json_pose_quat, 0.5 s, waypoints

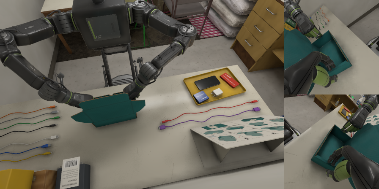R 482 -148 91, 0 -13 -99, -1 99 -13, 18, tips 14 29 125, 24 62 125, 6 62 124, -10 40 66, -22 39 59. L 470 97 90, -3 11 -99, -8 99 11, 19, tips 15 -29 125, 23 -64 125, 6 -62 123, -10 -40 67, -21 -39 59. Base. Camera 870 105 755, -52 5 -85, 17 98 -5
{"right": {"position": [0.482, -0.148, 0.091], "rotation": [0.001, 0.005, -0.998, 0.063], "gripper": 0.018, "thumb": [0.014, 0.029, 0.125], "index": [0.024, 0.062, 0.125], "middle": [0.006, 0.062, 0.124], "ring": [-0.010, 0.040, 0.066], "little": [-0.022, 0.039, 0.059]}, "left": {"position": [0.470, 0.097, 0.090], "rotation": [0.011, 0.042, -0.997, -0.057], "gripper": 0.019, "thumb": [0.015, -0.029, 0.125], "index": [0.023, -0.064, 0.125], "middle": [0.006, -0.062, 0.123], "ring": [-0.010, -0.040, 0.067], "little": [-0.021, -0.039, 0.059]}, "base": [0.000, 0.000, 0.000]}

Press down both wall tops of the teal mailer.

{"right": {"position": [0.481, -0.151, 0.076], "rotation": [0.004, 0.006, -0.998, 0.068], "gripper": 0.023, "thumb": [0.013, 0.029, 0.123], "index": [0.023, 0.066, 0.126], "middle": [0.007, 0.068, 0.127], "little": [-0.021, 0.039, 0.059]}, "left": {"position": [0.470, 0.098, 0.075], "rotation": [0.015, 0.042, -0.997, -0.061], "gripper": 0.022, "index": [0.023, -0.065, 0.126], "middle": [0.006, -0.068, 0.127], "little": [-0.021, -0.039, 0.060]}, "base": [0.001, 0.000, 0.000]}
